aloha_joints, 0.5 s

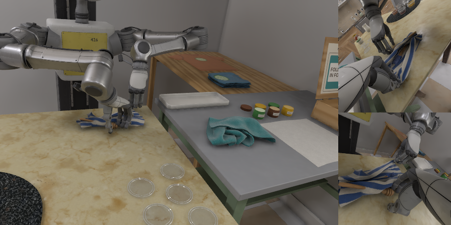R joints 88 37 -71 75 128 -78 -69, 652 -17 779, -1 1 -100, -52 85 1, 38, tips 14 24 134, 25 77 135, 7 78 135, -11 78 132. L joints 89 65 -83 140 64 -68 76, 518 106 789, -12 6 -99, -90 42 14, 0, tips 18 -47 134, 25 -55 136, 6 -51 134, -11 -51 131. Torso joints 465. Base. Camera 1417 -284 1245, -76 48 -44, 48 87 13
[1.548, 1.137, -1.454, 2.442, 1.114, -1.185, 1.323, 0.00, 0.018, -0.047, 0.134, 0.025, -0.055, 0.136, 0.006, -0.051, 0.134, -0.011, -0.051, 0.131, 1.541, 0.640, -1.239, 1.304, 2.230, -1.365, -1.197, 0.36, 0.014, 0.024, 0.134, 0.025, 0.077, 0.135, 0.007, 0.078, 0.135, -0.011, 0.078, 0.132, 0.465, 0.000, 0.000, 0.000]

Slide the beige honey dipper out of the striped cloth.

[1.548, 1.137, -1.454, 2.442, 1.114, -1.184, 1.323, 0.00, 0.020, -0.065, 0.126, 0.022, -0.041, 0.130, 0.006, -0.047, 0.132, -0.011, -0.052, 0.131, 1.553, 0.626, -1.255, 1.226, 2.250, -1.396, -1.250, 0.36, 0.015, 0.024, 0.134, 0.025, 0.077, 0.135, 0.007, 0.078, 0.135, -0.011, 0.078, 0.132, 0.465, 0.000, 0.000, 0.000]
